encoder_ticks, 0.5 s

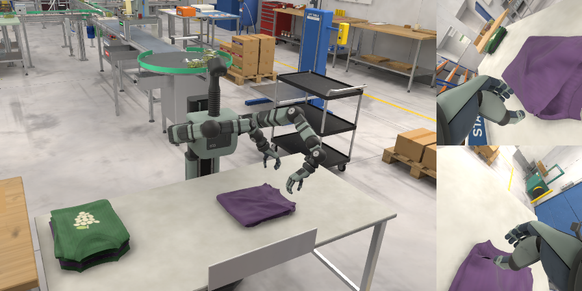R joints 115 -9 88 98 56 0 -45, 340 204 944, -1 -5 -100, 36 93 -5, 38, tips 13 14 105, 18 65 105, 4 65 105, -11 65 102. L joints 121 31 32 68 8 -66 -106, 564 202 931, -1 -5 -100, 7 100 -5, 38, tips 13 -14 105, 17 -65 105, 3 -65 106, -11 -65 102. Torso joints 655. Base. Camera 1879 -809 1925, -82 38 -43, 41 91 2
3355,1945,3054,3161,2683,2049,1533,38,13,14,105,18,65,105,4,65,105,-11,65,102,3430,2395,2412,2825,2141,1296,846,38,13,-14,105,17,-65,105,3,-65,106,-11,-65,102,655,0,0,2048

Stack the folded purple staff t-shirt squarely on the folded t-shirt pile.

3354,1949,3055,3166,2682,2050,1533,39,12,13,105,17,65,105,3,65,106,-11,65,102,3430,2393,2412,2825,2142,1297,847,38,13,-13,105,17,-64,105,4,-66,105,-11,-65,102,655,1,69,1891
